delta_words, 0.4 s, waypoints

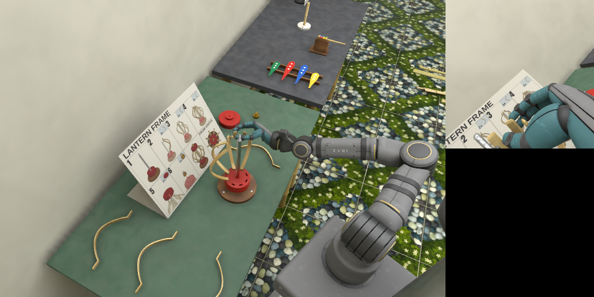R 48 805 736, -97 9 -21, -21 4 98, 15, tips 13 26 104, 20 53 105, 6 53 106. Base. Camera 1066, 0 77 64, 100 0 0

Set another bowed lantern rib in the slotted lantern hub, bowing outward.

R left 7 up 52 near 5 tipaway 9 ccw 7 tipright 10 close 1t500500500i500500500m500500500 B500500500
